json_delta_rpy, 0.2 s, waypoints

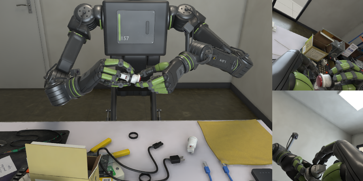R 495 -33 243, 0 97 -23, 24 22 95, 28, tips 16 26 124, 23 68 125, 6 69 125, -10 41 65, -21 39 59. L 498 1 235, -9 -96 -27, -98 4 21, 15, tips 15 -25 124, 15 -66 125, 7 -45 63, -10 -43 56, -22 -42 51. Camera 1144 -31 499, -91 3 -42, 3 100 1

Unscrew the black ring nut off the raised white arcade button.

{"right": {"position": {"x": 0.4, "y": 0.4, "z": -0.3}, "rotation": {"roll": -1.8, "pitch": -25.9, "yaw": 6.5}, "grip": 0.12, "thumb": {"thumb_x": 2.0, "thumb_y": 22.6, "thumb_z": -6.5}, "index": {"index_x": -1.0, "index_y": -10.0, "index_z": -3.0}, "middle": {"middle_x": 0.0, "middle_y": -11.0, "middle_z": -4.0}, "ring": {"ring_x": 0.0, "ring_y": 0.0, "ring_z": -2.3}, "little": {"little_x": 0.0, "little_y": 0.0, "little_z": -3.0}}, "left": {"position": {"x": 1.0, "y": 0.7, "z": -2.0}, "rotation": {"roll": -0.7, "pitch": 26.1, "yaw": -6.3}, "grip": 0.01, "thumb": {"thumb_x": 2.1, "thumb_y": -24.3, "thumb_z": -7.3}, "index": {"index_x": 3.7, "index_y": 23.4, "index_z": -8.9}, "ring": {"ring_x": -0.2, "ring_y": -0.1, "ring_z": -0.3}, "little": {"little_x": 0.4, "little_y": 0.0, "little_z": 0.1}}}
